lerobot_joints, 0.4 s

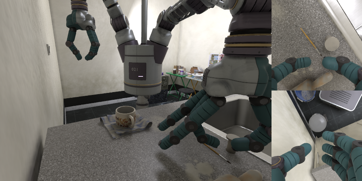R joints -6 22 -2 122 -30 41 -83, 552 -198 253, 1 0 -100, -35 94 0, 28, tips 0 -29 232, 37 27 234, 0 27 234, -37 27 234. L joints 25 74 20 34 -40 69 -92, 887 482 42, 0 -1 -100, -10 100 -1, 26, tips 0 28 208, 37 -164 207, 0 -26 211, -37 -155 215. Torso joints 266. Camera 1263 364 288, -91 -31 -28, -32 95 0
{"right_j1.pos": -5.8, "right_j2.pos": 21.7, "right_j3.pos": -2.4, "right_j4.pos": 121.8, "right_j5.pos": -29.8, "right_j6.pos": 41.1, "right_j7.pos": -83.2, "right_grip.pos": 14, "right_thumb_x.pos": 0.0, "right_thumb_y.pos": -29.5, "right_thumb_z.pos": 232.0, "right_index_x.pos": 36.8, "right_index_y.pos": 27.0, "right_index_z.pos": 234.5, "right_middle_x.pos": 0.0, "right_middle_y.pos": 26.8, "right_middle_z.pos": 234.4, "right_ring_x.pos": -36.8, "right_ring_y.pos": 27.1, "right_ring_z.pos": 234.4, "left_j1.pos": 25.2, "left_j2.pos": 74.5, "left_j3.pos": 19.9, "left_j4.pos": 34.2, "left_j5.pos": -40.4, "left_j6.pos": 69.5, "left_j7.pos": -91.6, "left_grip.pos": 13, "left_thumb_x.pos": 0.0, "left_thumb_y.pos": 28.5, "left_thumb_z.pos": 208.3, "left_index_x.pos": 36.8, "left_index_y.pos": -164.1, "left_index_z.pos": 206.8, "left_middle_x.pos": 0.0, "left_middle_y.pos": -26.2, "left_middle_z.pos": 210.7, "left_ring_x.pos": -36.8, "left_ring_y.pos": -154.6, "left_ring_z.pos": 215.0, "t1.pos": 265.9}

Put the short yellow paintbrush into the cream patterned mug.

{"right_j1.pos": -5.8, "right_j2.pos": 21.7, "right_j3.pos": -2.4, "right_j4.pos": 121.8, "right_j5.pos": -29.8, "right_j6.pos": 41.2, "right_j7.pos": -83.2, "right_grip.pos": 14, "right_thumb_x.pos": 0.0, "right_thumb_y.pos": -29.6, "right_thumb_z.pos": 232.0, "right_index_x.pos": 36.9, "right_index_y.pos": 27.1, "right_index_z.pos": 234.4, "right_middle_x.pos": 0.0, "right_middle_y.pos": 27.7, "right_middle_z.pos": 234.6, "right_ring_x.pos": -36.9, "right_ring_y.pos": 26.9, "right_ring_z.pos": 235.1, "left_j1.pos": 25.8, "left_j2.pos": 75.8, "left_j3.pos": 19.3, "left_j4.pos": 34.7, "left_j5.pos": -40.6, "left_j6.pos": 67.3, "left_j7.pos": -91.4, "left_grip.pos": 13, "left_thumb_x.pos": 0.0, "left_thumb_y.pos": 28.2, "left_thumb_z.pos": 208.2, "left_index_x.pos": 36.9, "left_index_y.pos": -164.5, "left_index_z.pos": 206.5, "left_middle_x.pos": 0.0, "left_middle_y.pos": -26.1, "left_middle_z.pos": 210.9, "left_ring_x.pos": -36.9, "left_ring_y.pos": -160.3, "left_ring_z.pos": 209.7, "t1.pos": 265.9}
